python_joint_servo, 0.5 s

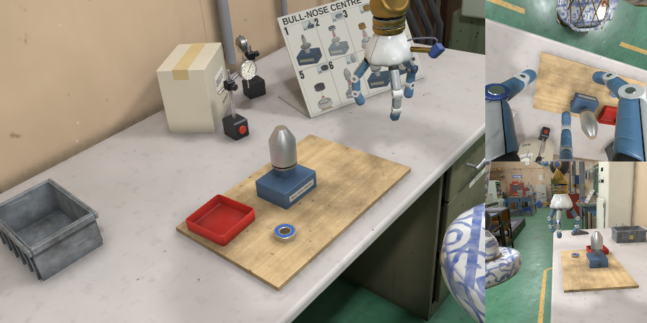R joints -3 7 -37 114 5 61 -92, 374 -191 227, 0 0 -100, 55 83 0, 96, tips 0 -60 147, 47 27 147, -47 27 147. Torso joints 475. Base. Camera 190 803 736, 40 -75 -53, -91 -40 -12
arm.servo_j([-0.059, 0.121, -0.651, 1.991, 0.085, 1.058, -1.613])
arm.gripper.move(0.096)
arm.move_thumb(0.000, -0.060, 0.147)
arm.move_index(0.047, 0.027, 0.147)
arm.move_middle(-0.047, 0.027, 0.147)
torso.move(0.475)
base.move(0.000, 0.000, 0.000)

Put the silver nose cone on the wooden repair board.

arm.servo_j([-0.141, 0.400, -0.618, 1.681, 0.261, 1.139, -0.987])
arm.gripper.move(0.079)
arm.move_thumb(0.000, -0.055, 0.147)
arm.move_index(0.043, 0.025, 0.147)
arm.move_middle(-0.043, 0.025, 0.147)
